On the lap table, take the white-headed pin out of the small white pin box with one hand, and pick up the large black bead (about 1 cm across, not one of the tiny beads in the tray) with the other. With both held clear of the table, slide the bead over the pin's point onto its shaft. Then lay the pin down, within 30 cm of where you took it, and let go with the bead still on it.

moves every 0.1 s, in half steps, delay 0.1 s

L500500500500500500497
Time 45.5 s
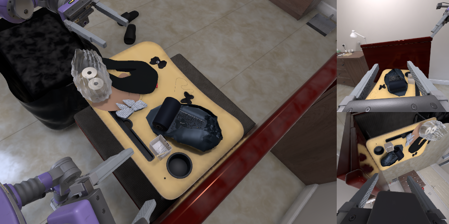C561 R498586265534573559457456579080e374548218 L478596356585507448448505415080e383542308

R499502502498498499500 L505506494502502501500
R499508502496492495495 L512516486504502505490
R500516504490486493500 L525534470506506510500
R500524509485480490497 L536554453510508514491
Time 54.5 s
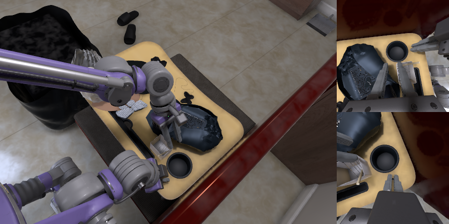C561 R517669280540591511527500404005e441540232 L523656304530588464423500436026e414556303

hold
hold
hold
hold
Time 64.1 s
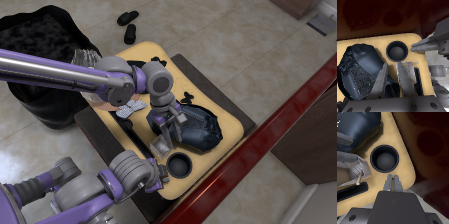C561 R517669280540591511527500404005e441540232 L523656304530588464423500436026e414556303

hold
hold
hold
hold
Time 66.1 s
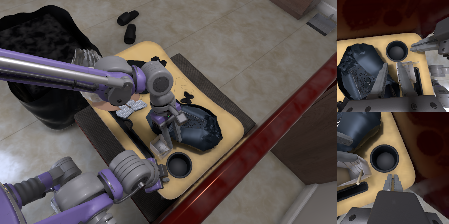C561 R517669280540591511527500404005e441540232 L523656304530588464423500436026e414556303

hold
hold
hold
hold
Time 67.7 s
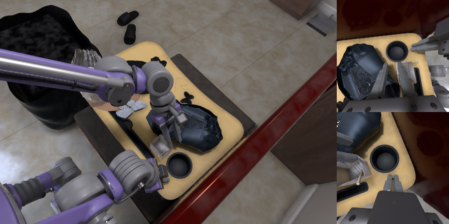C561 R517669280540591511527500404005e441540232 L523656304530588464423500436026e414556303

hold
hold
hold
hold
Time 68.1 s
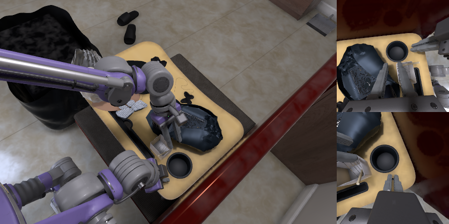C561 R517669280540591511526500404005e441540232 L523656304530588464423500436026e414556303

hold
hold
hold
hold
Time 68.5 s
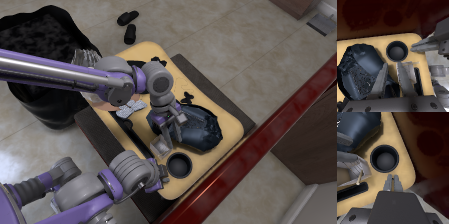C561 R517669280540591511527500404005e441540232 L523656304530588464423500436026e414556303

hold
hold
hold
hold
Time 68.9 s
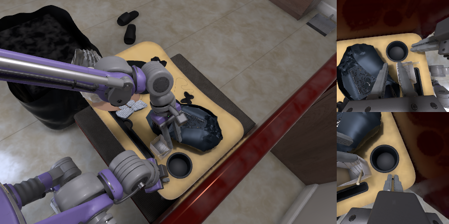C561 R517669280540591511527500404005e441540232 L523656304530588464423500436026e414556303

hold
hold
hold
hold
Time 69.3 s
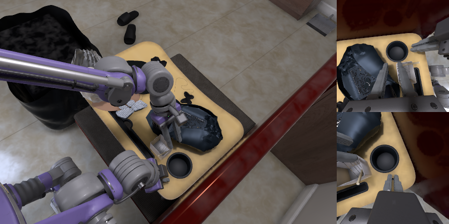C561 R517669280540591511526500404005e441540232 L523656304530588464423500436026e414556303

hold
hold
hold
hold
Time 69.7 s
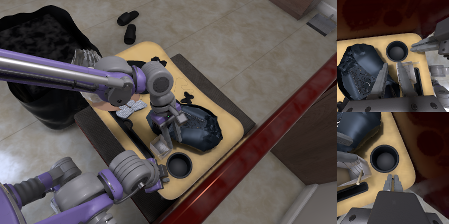C561 R517669280540591511527500404005e441540232 L523656304530588464423500436026e414556303

hold
hold
hold
hold
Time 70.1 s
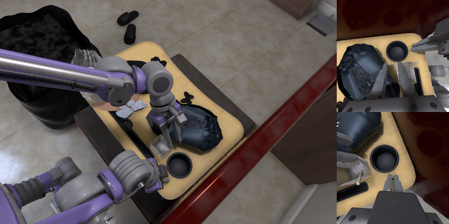C561 R517669280540591511527500404005e441540232 L523656304530588464423500436026e414556303

hold
hold
hold
hold
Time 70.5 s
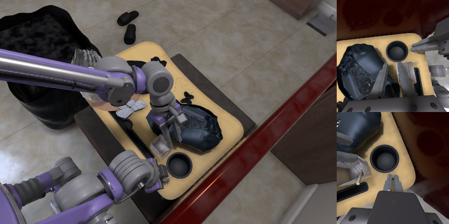C561 R517669280540591511527500404005e441540232 L523656304530588464423500436026e414556303

hold
hold
hold
hold
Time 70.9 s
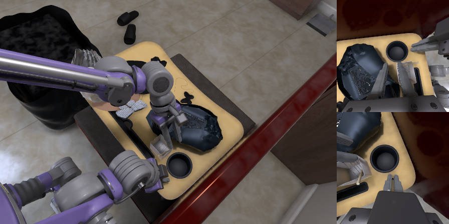C561 R517669280540591511527500404005e441540232 L523656304530588464423500436026e414556303

hold
hold
hold
hold
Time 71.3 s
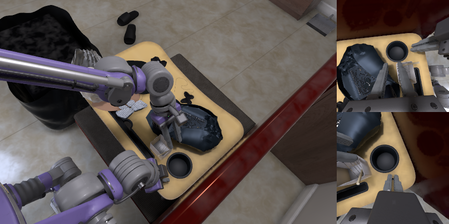C561 R517669280540591511526500404005e441540232 L523656304530588464423500436026e414556303

hold
hold
hold
hold
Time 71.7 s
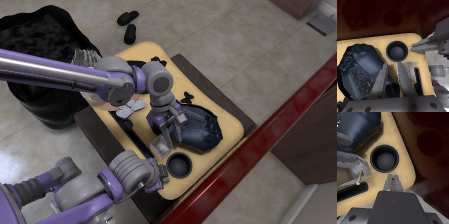C561 R517669280540591511527500404005e441540232 L523656304530588464423500436026e414556303

hold
hold
hold
hold
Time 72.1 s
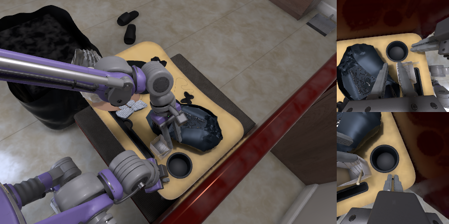C561 R517669280540591511527500404005e441540232 L523656304530588464423500436026e414556303

R496492500 L498498499500500496500
R490484497 L497496501500500487506
R485478494 L497494501501500476500
R484474492 L500492500503502468506
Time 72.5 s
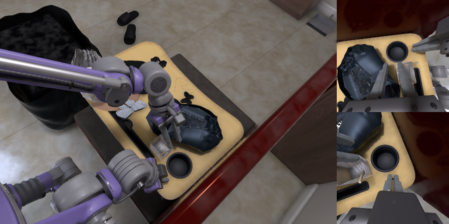C561 R516667279540591511527500404005e438538230 L522656304536586464423505436032e411554302

R486476493 L500492500504502466500
R487482495 L500492500505502464505
R492490498 L500494500503502463500
R498496499 L499496502503502463500
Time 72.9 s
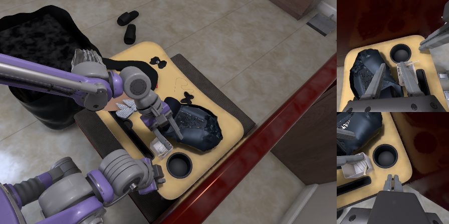C561 R513663278540591511526500404005e433537226 L522654304556575466426527438041e406550302

L499498502504502466500
L498500499503502468500
L498502499502502474500
L499504502503500481500
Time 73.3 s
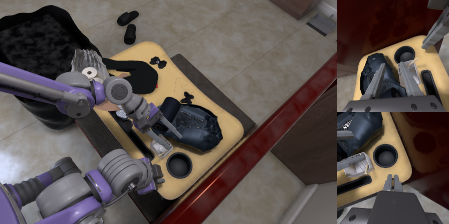C561 R513662278540591511526500404005e433537226 L522654304573560467435546440041e406550303

L499506502
L500504500499500497500
hold
hold
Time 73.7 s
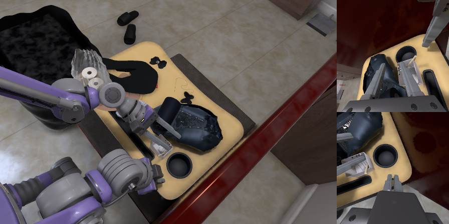C561 R513662278540591511526500404005e433537226 L522655304576556467438550440041e407551304

L500500500
hold
hold
hold
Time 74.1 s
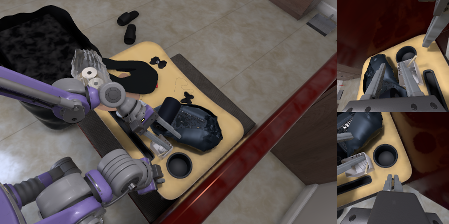C561 R513662278540591511526500404005e433537226 L522655305576556467438550440041e407551304

hold
hold
hold
hold
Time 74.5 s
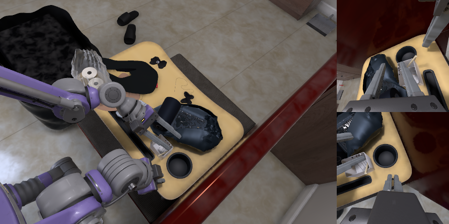C561 R513662278540591511526500404005e433537226 L522655305576556467438550440041e407551304

hold
hold
hold
hold
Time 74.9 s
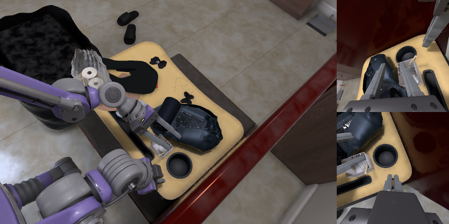C561 R513662278540591511526500404005e433537226 L522655304576556467438550440041e407551304

hold
hold
hold
hold
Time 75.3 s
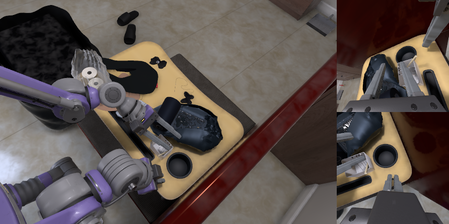C561 R513662278540591511526500404005e433537226 L522655304576556467438550440041e407551304

hold
hold
hold
hold
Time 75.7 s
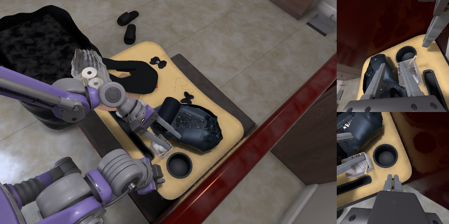C561 R513662278540591511526500404005e433537226 L522655304576556467438550440041e407551304

hold
hold
hold
hold
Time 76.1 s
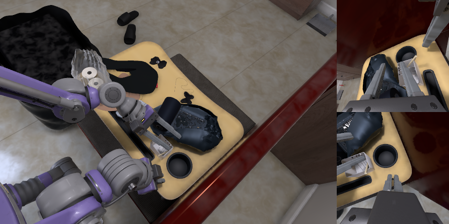C561 R513662278540591511526500404005e433537226 L522655304576556467438550440041e407551304

hold
hold
hold
hold
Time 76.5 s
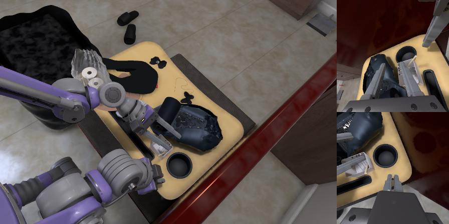C561 R513662278540591511526500404005e433537226 L522655304576556467438550440041e407551304

hold
hold
L502500501
hold
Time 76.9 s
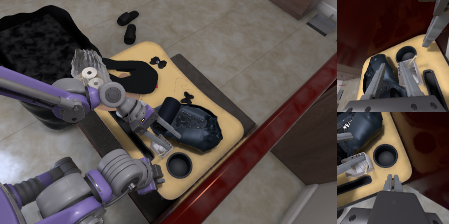C561 R513662278540591511526500404005e433537226 L522655305576556467438550440041e407551304

L503500504
L503498504
hold
L502498501
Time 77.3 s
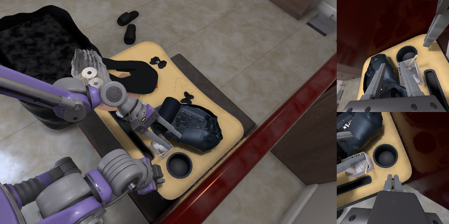C561 R513662278540591511526500404005e433537226 L522654305576556467438550440041e407551304

L504496502
hold
L501498503
L501498503
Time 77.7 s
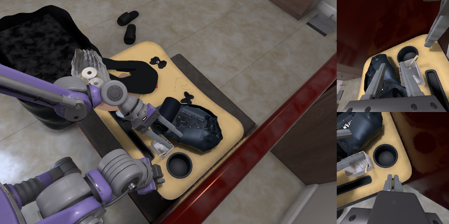C561 R513662278540591511526500404005e433537226 L523654305576556467438550440041e407551304

L503496504
L504496502
L504496502
L502496501
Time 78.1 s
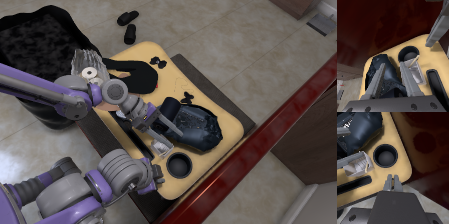C561 R513662278540591511526500404005e433537226 L523653306576556467438550440041e406551304

L501494503
L503494504
hold
hold
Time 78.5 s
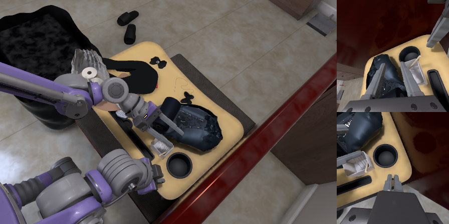C561 R513662278540591511526500404005e433537226 L524652307576556467438550440041e406551304

hold
hold
hold
hold
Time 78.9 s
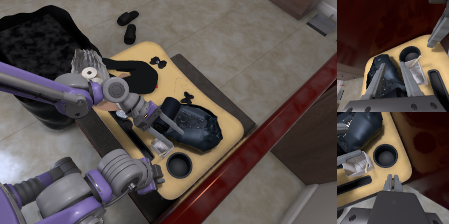C561 R513662278540591511526500404005e433537226 L524652307576556467438550440041e406551304

hold
hold
hold
hold
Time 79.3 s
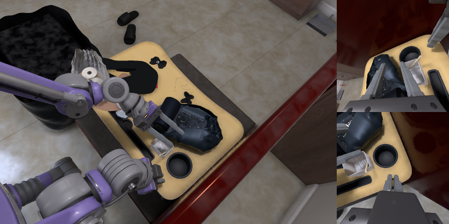C561 R513662278540591511526500404005e433537226 L524652307576556467438550440041e406551304

hold
hold
hold
hold
